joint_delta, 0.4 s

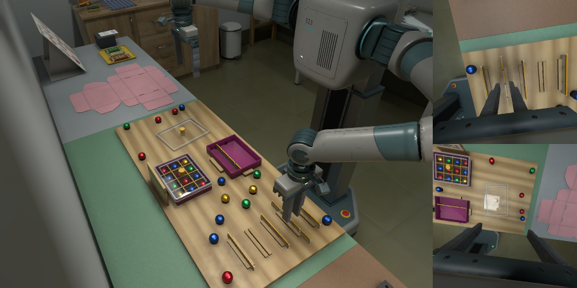R joints 96 57 -81 121 -80 100 -115, 500 -295 267, 0 0 -100, 0 -100 0, 128. L joints 101 57 -123 118 -96 66 -30, 509 335 59, 0 0 -100, 100 0 0, 26. Torso joints 691. Base. Camera 965 698 791, -39 -66 -64, -85 53 -3

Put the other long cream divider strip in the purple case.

L478495497493478483503500 B500500500
